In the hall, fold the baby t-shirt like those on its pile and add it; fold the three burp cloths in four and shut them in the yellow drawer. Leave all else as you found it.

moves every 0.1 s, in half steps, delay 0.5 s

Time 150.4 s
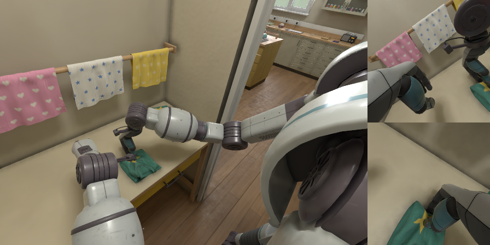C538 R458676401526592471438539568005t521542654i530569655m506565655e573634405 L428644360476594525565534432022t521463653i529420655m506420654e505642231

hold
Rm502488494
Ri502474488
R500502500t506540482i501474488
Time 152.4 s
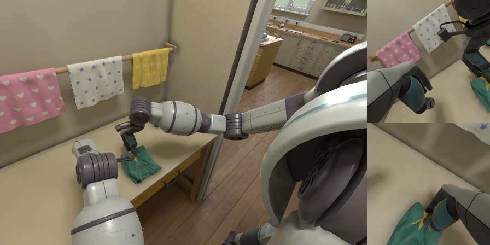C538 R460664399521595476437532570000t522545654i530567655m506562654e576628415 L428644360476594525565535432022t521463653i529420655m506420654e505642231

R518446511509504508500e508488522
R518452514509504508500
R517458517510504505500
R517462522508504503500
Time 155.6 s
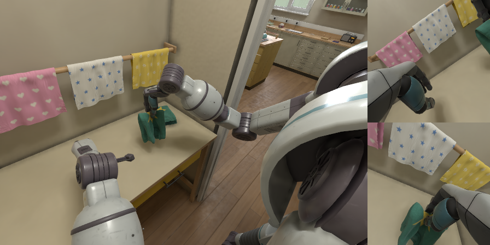C538 R477628426500600499446500584000t522546653i530567655m506562655e589634416 L428644360476594525565534432022t521463653i529420655m506420654e505642231

hold
hold
hold
hold
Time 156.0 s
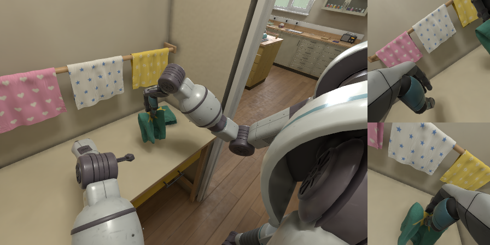C538 R477628426500600499446500584000t522546653i530567655m506562655e585641402 L428644360476594525565534432022t521463653i529420655m506420654e505642231

hold
hold
R504500507e508496512
R508500515501502502500e517494522
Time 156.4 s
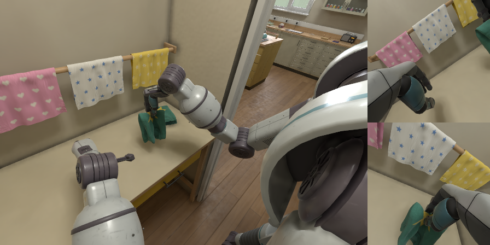C538 R478628426500600500446500584000t522546653i530567655m506562655e585641401 L428644360476594525565534432022t521463653i529420655m506420654e505642231

R513500521505502503500e523496523
R517502525505502503500
R520502535507504505500
R521498543508504506500
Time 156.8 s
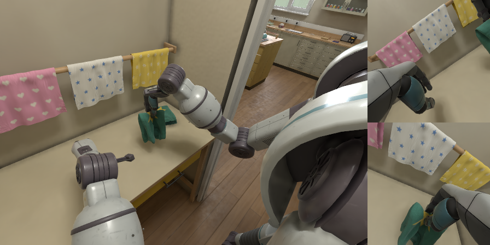C538 R478628427500600500446500584000t522546653i530567655m506562655e585640402 L428644360476594525565534432022t521463653i529420655m506420654e505642231

R524500548511504506500
R526500551511506506500
R525502553511506506500t505540482
R522502552511506506500
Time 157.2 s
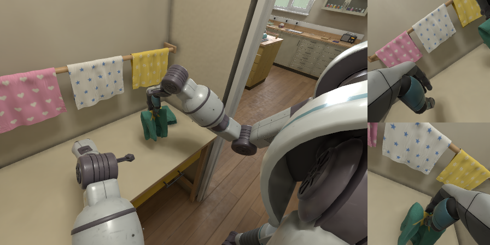C538 R481628432497600504448495585000t521546653i530567655m506562655e590640406 L428644360476594525565534432022t521463653i529420655m506420654e505642231

R521502554511506506500e540496521
R521502554511504506500
R522502555511504506500i498472487
R520504557511504506500
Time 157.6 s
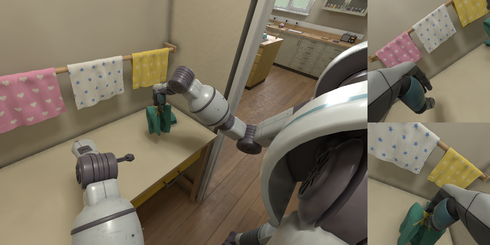C538 R486628443493599512451487586000t521546653i530567655m506562655e598641409 L428644360476594525565534432022t521463653i529420655m506420654e505642231

R519506558511504506500i498472487
R517508559512504505500
R512510556511504504500
R505512551510504505500
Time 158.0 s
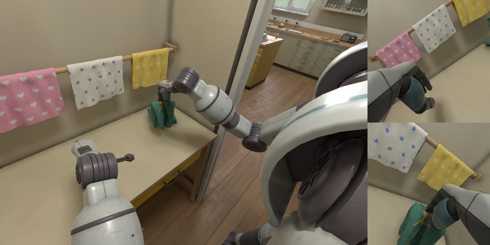C538 R490628455489598519455478586000t522546653i530568655m506562655e606640413 L428644360476594525565534432022t521463653i529420655m506420654e505642231

R499516544508502506500
R493520538507502505500e512496508
R488524529505500503500
R489524523504500502500
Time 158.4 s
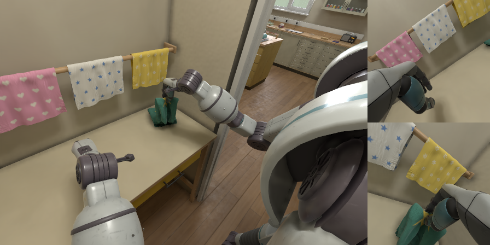C538 R493630468487595527458470586000t521546653i530568656m506562655e613639415 L428644360476594525565534432022t521463653i529420655m506420654e505642231

R490522516504500502500
R491514511
R495506504
R498502501
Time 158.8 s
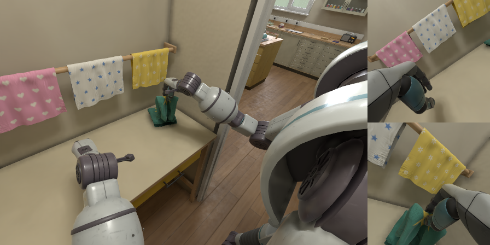C538 R492634476484593532460465585000t521546654i530568656m506562655e615639417 L428644360476594525565534432022t521463653i529420655m506420654e505642231

hold
hold
hold
hold
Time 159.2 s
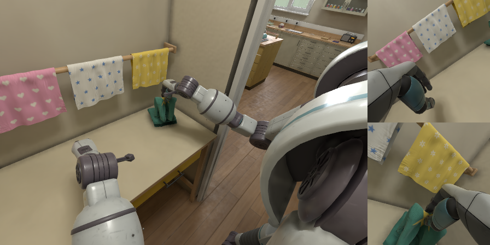C538 R490637479484593534461463584000t521546654i530568656m506562655e615639416 L428644360476594525565534432022t521463653i529420655m506420654e505642231

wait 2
R502494499
R502486496
R502478493499500498500
R503474492496500498500
R505474488496500498500
R508478482496500498500
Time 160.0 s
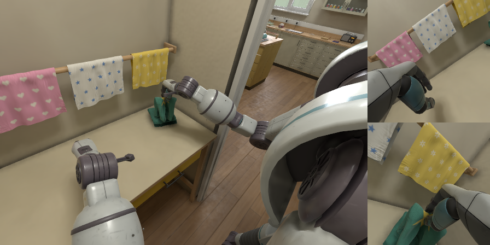C538 R490637479484593534460463584000t521546654i530568656m506562655e615639416 L428644360476594525565534432022t521463653i529420655m506420654e505642231

R515488471
R520496462
R521502455e521510487
R520502456
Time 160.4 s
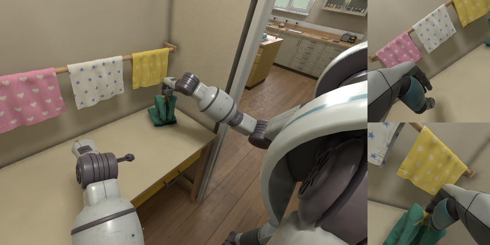C538 R491632477485594532460465585000t521546654i530568656m506562655e613638417 L428644360476594525565535432022t521463653i529420655m506420654e505642231

R515508468
R507518483
R500528500
R495536510
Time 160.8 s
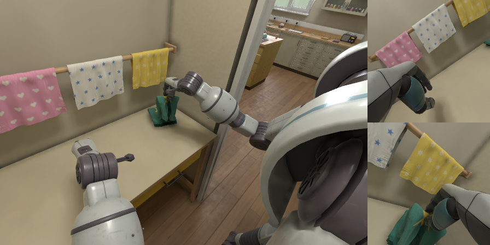C538 R495630469485594531460466585000t521546654i530568656m506562655e616640415 L428644360476594525565534432022t521463653i529420655m506420654e505642231

R489530523
R484520533
R482516540
R480518541
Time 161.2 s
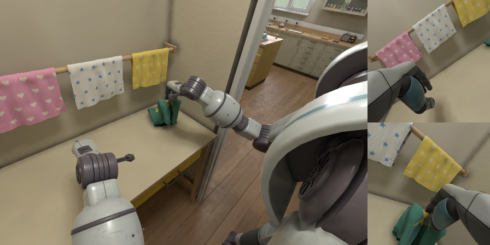C538 R497634465485594531460466585000t521546654i530568656m506562655e619642412 L428644360476594525565534432022t521463653i529420655m506420654e505642231

R480520538e489490515
R483520536
R487520530
R488520526
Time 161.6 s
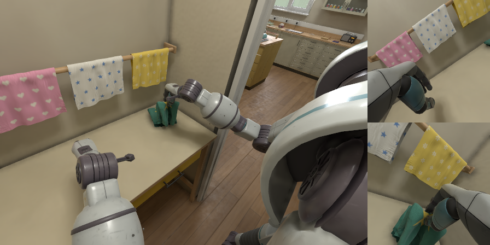C538 R494639472485594531460466585000t521546654i530568656m506562655e617641413 L428644360476594525565535432022t521463653i529420655m506420654e505642231

R490518522
R492514518
R495512512
R495508510
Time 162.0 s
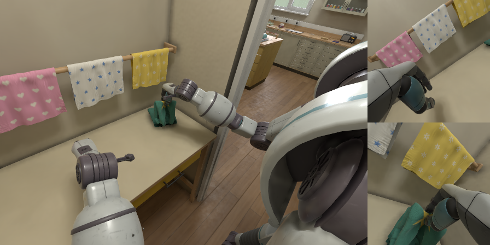C538 R490643479485594531460466585000t521546654i530568656m506562655e615639415 L428644360476594525565534432022t521463653i529420655m506420654e505642231

hold
hold
hold
hold
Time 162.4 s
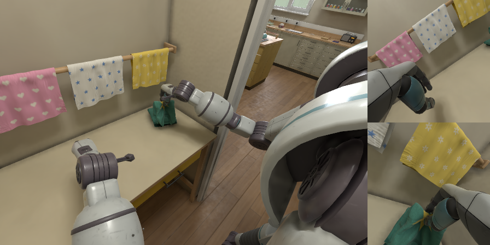C538 R488647483485594531460466585000t521546654i530568656m506562655e614639416 L428644360476594525565534432022t521463653i529420655m506420654e505642231

hold
hold
hold
hold
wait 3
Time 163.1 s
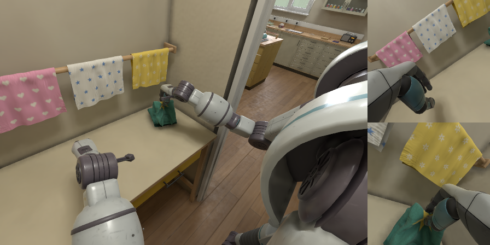C538 R488647484485594531460466585000t521546654i530568656m506562655e614639416 L428644360476594525565534432022t521463653i529420655m506420654e505642231

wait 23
R498504504
R495510510
R492516515
R490518519499500498500
R490522525
R487526527
R487528527498500501500
R485526529
R487524530497500500500
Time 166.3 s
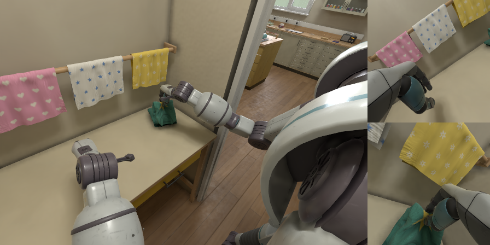C538 R487650486485594531460466585000t521546654i530568656m506562655e612639416 L428644360476594525565534432022t521463653i529420655m506420654e505642231

R487526530495500497500e482486516
R485526529495500497500
R485526529496500498500
R489528523495500497500
